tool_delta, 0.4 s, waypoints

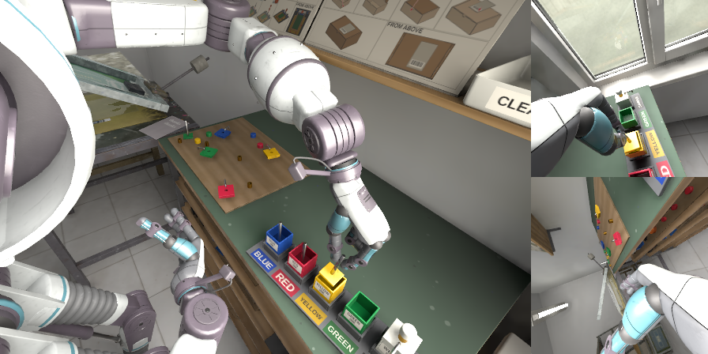R -229 488 434, -70 -50 51, 10 64 76, 119, tips 21 -14 152, 30 130 154, 6 130 154. L 165 468 325, -15 99 -2, -77 -10 63, 0, tips 22 -48 152, 24 -70 154, 8 -56 79. Base. Camera 1395, 2 63 78, 100 -3 0

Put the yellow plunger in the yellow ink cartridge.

R500500500t500500500i500500500m500500500 L502502500501500501500t502492497i501507498m500500500 B500500500
